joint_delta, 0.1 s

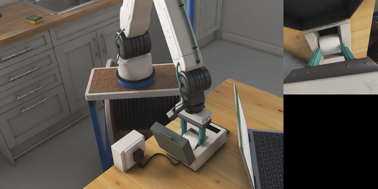R joints -25 21 122 0 37 70, 676 174 84, 0 0 -100, -71 -71 0, 62. Camera 1441 56 801, -82 -5 -57, 0 100 -7

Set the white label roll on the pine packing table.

R500491498500511500490
